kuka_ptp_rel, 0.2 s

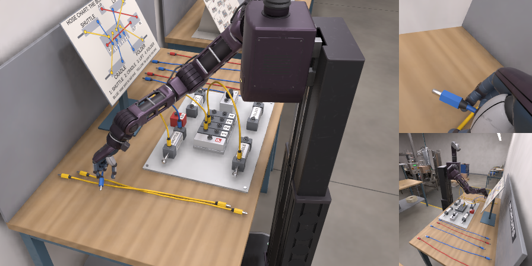R joints 38 10 -60 67 24 -49 48, 537 52 916, -11 23 -97, 98 16 -7, 14, tips 13 21 104, 13 59 106, 6 37 62, -9 34 55, -18 34 49. Torso joints 870. Base. Camera 185 932 1839, 4 -77 -64, -100 -5 -1

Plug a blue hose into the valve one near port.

PTP_REL {A1 -0.03, A2 0.36, A3 0.11, A4 0.14, A5 0.28, A6 0.10, A7 -0.29}
GRIP(14.7)
